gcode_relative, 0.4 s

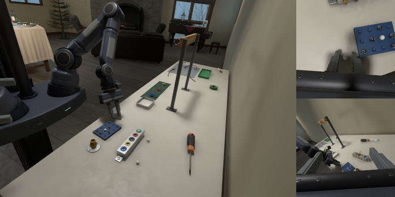R 362 -217 279, 57 82 -7, 75 -56 -36, 110. L 407 154 27, 43 -18 -89, -38 -92 0, 26. Camera 797 -365 493, -34 80 -49, 89 44 9

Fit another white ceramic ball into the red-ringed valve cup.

T2 G91 G1 X0.0 Y-0.4 Z-8.0 A0.0 B0.0 C0.0 S9.3
